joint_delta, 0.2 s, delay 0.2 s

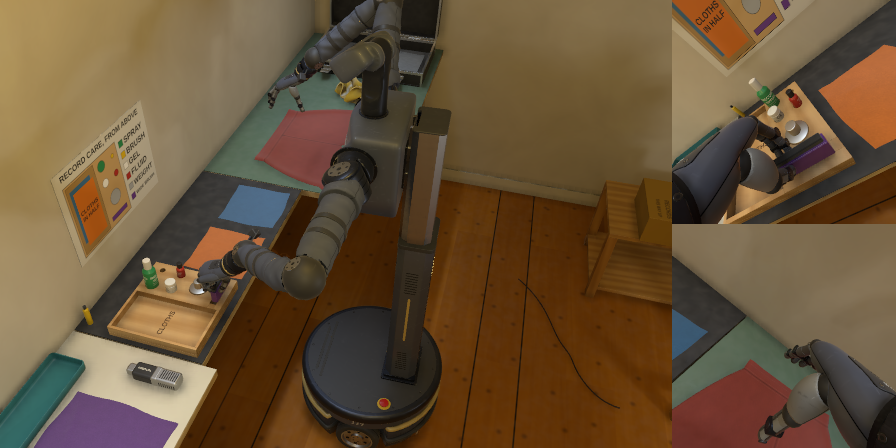R joints -4 132 -25 123 83 -14 46, 440 -424 235, 0 0 -100, 100 0 0, 96, tips 15 -12 123, 21 106 124, 4 106 125, -13 107 122, -28 104 102. L joints 66 90 -100 129 24 -38 71, 414 347 80, 7 -5 -100, -100 4 -7, 13, tips 15 -34 124, 23 -61 126, 6 -62 125, -10 -42 56, -22 -42 51. Torso joints 719. Base. Camera -189 1435 1343, 17 -74 -65, -97 -24 1

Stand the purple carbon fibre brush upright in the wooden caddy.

R501500499501500500500500 L513482518450667515395488t502478491i498512496m500510495r500500501l500500500 B500500500
